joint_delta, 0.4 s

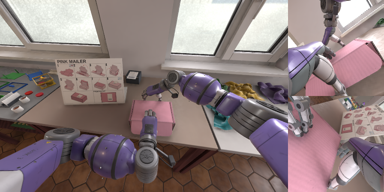R joints 96 22 -75 67 92 -55 -56, 608 0 868, 21 0 -98, 4 100 1, 78, tips 14 1 124, 21 93 125, 4 93 125, -13 94 122. L joints 71 25 -94 124 -29 -101 89, 439 -5 863, 55 1 -83, -83 -1 -55, 96, tips 15 20 118, 21 -106 124, 4 -106 126, -13 -107 122. Torso joints 419. Base. Head 6 43. Camera 173 8 1306, 73 7 -68, 10 -100 0

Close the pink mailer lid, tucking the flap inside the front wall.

R499500500500500500498501t501499500i500499500m500499500r500499500 L534502559505585511467500t499496503r500500500 B500500500 E500500
